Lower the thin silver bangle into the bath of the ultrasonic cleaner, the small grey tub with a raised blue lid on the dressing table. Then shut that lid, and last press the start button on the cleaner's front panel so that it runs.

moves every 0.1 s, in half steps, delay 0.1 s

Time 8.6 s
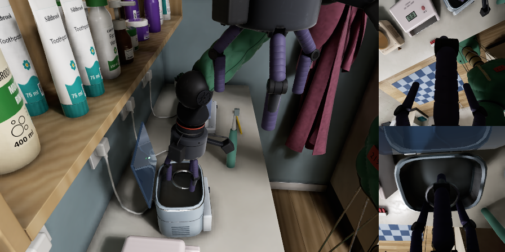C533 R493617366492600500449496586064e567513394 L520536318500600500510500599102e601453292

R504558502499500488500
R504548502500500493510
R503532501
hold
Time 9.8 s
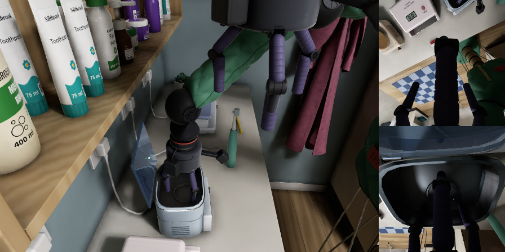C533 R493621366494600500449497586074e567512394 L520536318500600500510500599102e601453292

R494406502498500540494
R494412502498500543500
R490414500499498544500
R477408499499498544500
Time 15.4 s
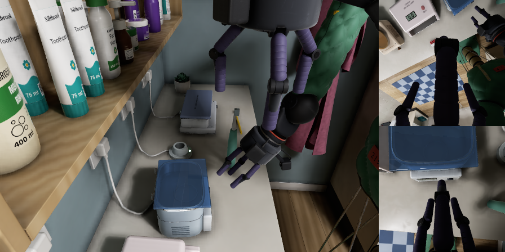C533 R524620371442582499457471586021e603503404 L520536318500600500510500599102e601453292

R498588528e454562510
R488572525e451554510
R485554517e465548505
R488532511e478532503
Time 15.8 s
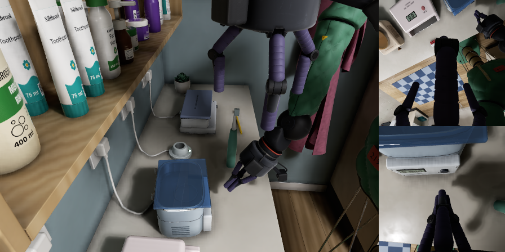C533 R523635375443582499457471586002e596512405 L520536318500600500510500599102e601453292

hold
hold
hold
hold
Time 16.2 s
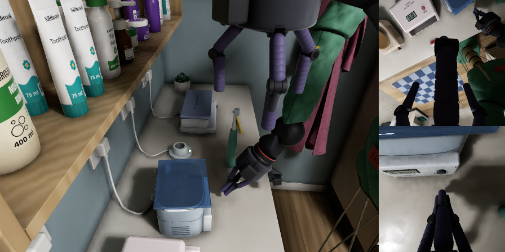C533 R522638376442582499457471586002e595514405 L520536318500600500510500599102e601453292

hold
hold
hold
R500498500
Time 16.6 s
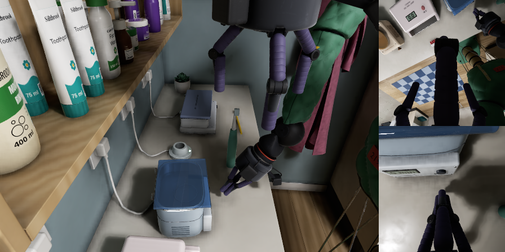C533 R522638376442582499457471586002e595514405 L520536318500600500510500599102e601453292

hold
hold
hold
R488496501
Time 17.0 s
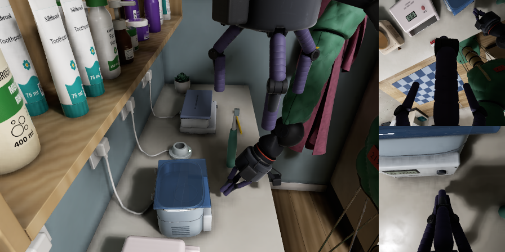C533 R522638376443582499457471586002e595514405 L520536318500600500510500599102e601453292

R477496501
R465494502
R463494503
R467494501
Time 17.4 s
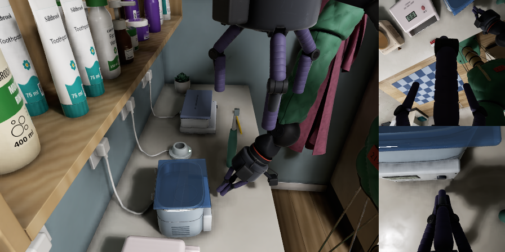C533 R518638376443582499457471586002e592515405 L520536318500600500510500599102e601453292

R476496500
hold
R494496502
hold
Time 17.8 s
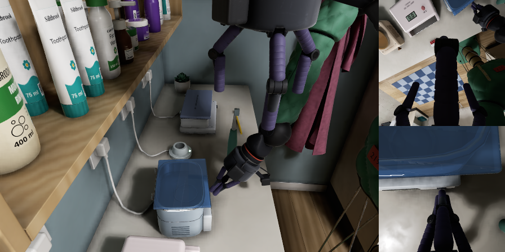C533 R514638376443582499457471586002e590515405 L520536318500600500510500599102e601453292

hold
R514490503
R533480502500500500510
R555464499501500497500
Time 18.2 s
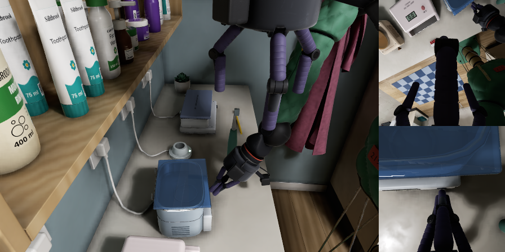C533 R515637376443582499457471586002e592514405 L520536318500600500510500599102e601453292

R569450494500500493540 L506496501
R574432488501500484500
R572416485501500477540
R566410484501500473540
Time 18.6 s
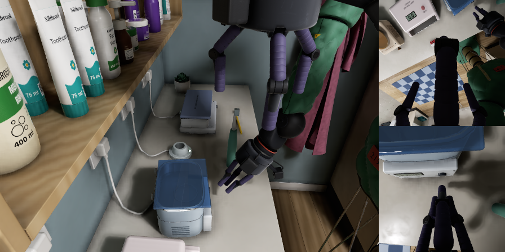C533 R525629375447585499456473586038e596502406 L520536318500600500510500599102e601453292

R561412483501500473533
R552426484500500476500
R541442486499500481500
R526464492
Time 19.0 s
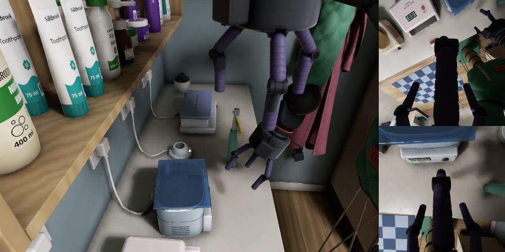C533 R534616372459591499453479586081e596486406 L520536318500600500510500599102e601453292

R515480497
R507492500
hold
hold
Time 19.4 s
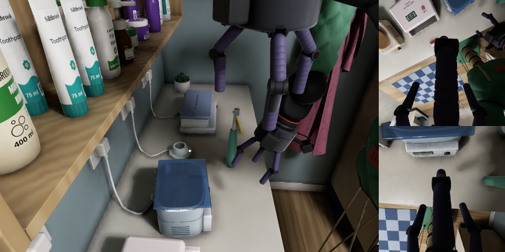C533 R536613372462593499452481586081e595483406 L520536318500600500510500599102e601453292

hold
hold
hold
hold
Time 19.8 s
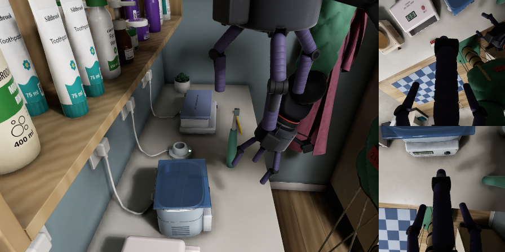C533 R536613372462593499452481586081e595483406 L520536318500600500510500599102e601453292

hold
hold
hold
hold
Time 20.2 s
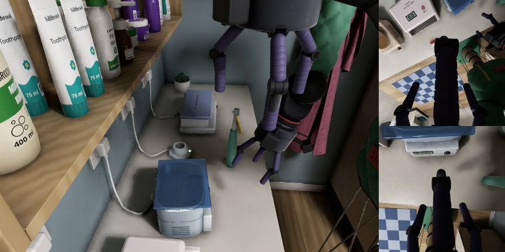C533 R536613372462593499452481586081e595483406 L520536318500600500510500599102e601453292

hold
hold
hold
hold
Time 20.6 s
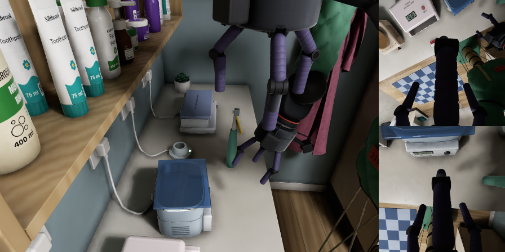C533 R536613372462593499452481586081e595483406 L520536318500600500510500599102e601453292

hold
